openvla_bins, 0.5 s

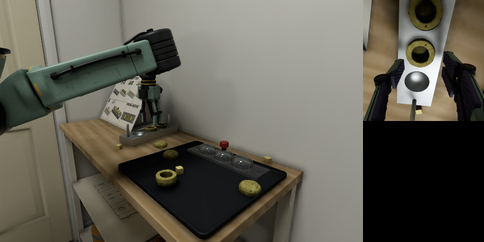R -138 -5 876, 0 97 23, 86 12 -50, 60. Base. Camera 281, 0 -97 -23

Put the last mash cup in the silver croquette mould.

149 137 43 128 128 128 128 128 128 128
